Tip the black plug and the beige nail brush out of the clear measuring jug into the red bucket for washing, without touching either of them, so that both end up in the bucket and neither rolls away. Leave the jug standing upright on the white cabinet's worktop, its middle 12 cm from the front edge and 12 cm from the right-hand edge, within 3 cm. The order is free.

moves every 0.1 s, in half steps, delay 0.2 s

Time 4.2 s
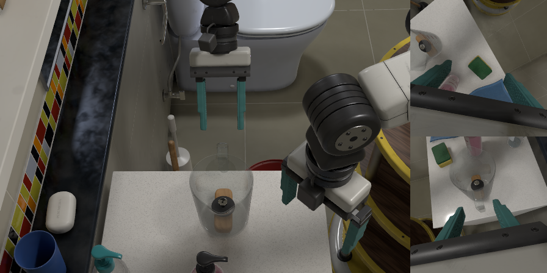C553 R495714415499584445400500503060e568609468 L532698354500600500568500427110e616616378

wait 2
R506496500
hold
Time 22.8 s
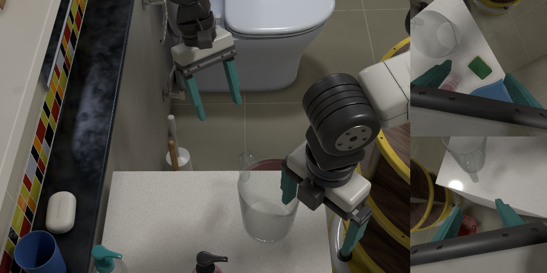C553 R494715427519591464412500453070e559614466 L532698354500600500568500427110e616616378

hold
hold
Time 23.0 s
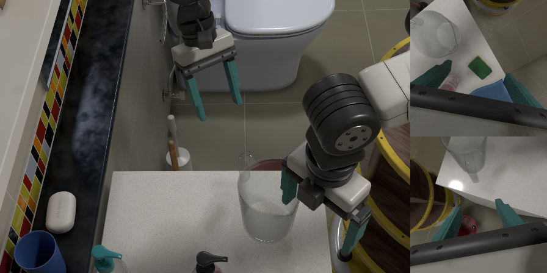C553 R494715427519591464412500453070e559614466 L532698354500600500568500427110e616616378

hold
hold
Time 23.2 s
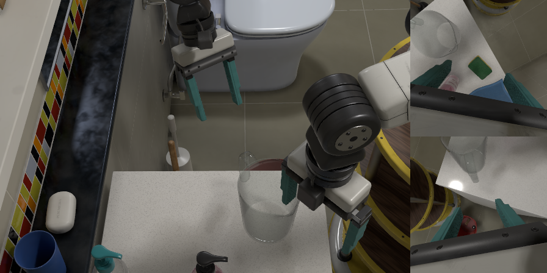C553 R494715427519591464412500453070e559614466 L532698354500600500568500427110e616616378

done
